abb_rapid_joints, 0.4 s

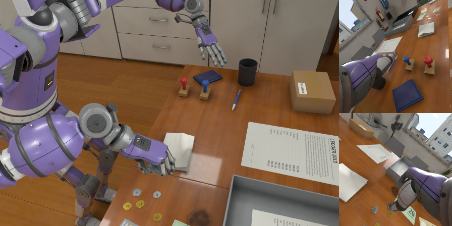R joints 85 65 -53 118 52 -66 41, 540 -235 882, 7 2 -100, 98 18 7, 33, tips 15 13 125, 15 80 125, 6 43 74, -10 40 66. L joints 137 77 -119 89 121 -46 -46, 523 380 859, 1 -2 -100, -73 68 -2, 30, tips 55 -104 74, 27 -143 97, 4 -153 102, -17 -144 97. Torso joints 346. Camera 751 -635 1465, -29 70 -65, 95 32 -7
T_ROB_R: MoveAbsJ [84.9,64.6,-53.3,118.4,52.0,-66.3,41.0], vmax, fine, tool0;
T_ROB_R: g_MoveTo 33.1;
T_ROB_R: Set_thumb [14.6,13.5,124.8];
T_ROB_R: Set_index [15.0,79.8,125.4];
T_ROB_R: Set_middle [6.4,43.4,74.1];
T_ROB_R: Set_ring [-10.0,40.0,65.7];
T_ROB_L: MoveAbsJ [137.0,76.9,-118.8,89.4,121.0,-45.9,-45.9], vmax, fine, tool0;
T_ROB_L: g_MoveTo 29.5;
T_ROB_L: Set_thumb [55.3,-103.9,74.1];
T_ROB_L: Set_index [26.8,-143.4,97.1];
T_ROB_L: Set_middle [4.0,-153.4,102.2];
T_ROB_L: Set_ring [-17.5,-144.3,97.3];
Set_torso [346.5];

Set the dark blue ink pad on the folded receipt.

T_ROB_R: MoveAbsJ [85.0,64.6,-53.3,118.4,52.0,-66.4,41.0], vmax, fine, tool0;
T_ROB_R: g_MoveTo 33.2;
T_ROB_R: Set_thumb [14.7,13.4,124.8];
T_ROB_R: Set_index [15.0,80.0,125.4];
T_ROB_R: Set_middle [6.3,43.3,74.1];
T_ROB_R: Set_ring [-10.0,40.3,65.5];
T_ROB_L: MoveAbsJ [130.3,74.5,-118.2,82.6,127.1,-43.5,-55.5], vmax, fine, tool0;
T_ROB_L: g_MoveTo 29.1;
T_ROB_L: Set_index [26.8,-143.3,97.1];
T_ROB_L: Set_ring [-17.7,-144.7,97.2];
